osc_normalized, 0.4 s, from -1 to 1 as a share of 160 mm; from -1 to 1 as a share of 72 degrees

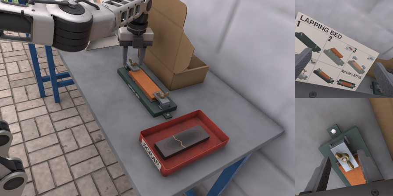R 590 -193 910, 0 1 -100, 93 -38 0, 48. L 439 305 1221, 91 -21 -37, -9 -95 32, 110. Camera 174 -745 1335, 52 55 -65, 80 -59 14

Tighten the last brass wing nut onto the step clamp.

[-0.026, -0.020, 0.181, 0.006, -0.023, -0.028, 0.12, 0.000, 0.000, 0.000, 0.000, 0.000, 0.000, -1.00]
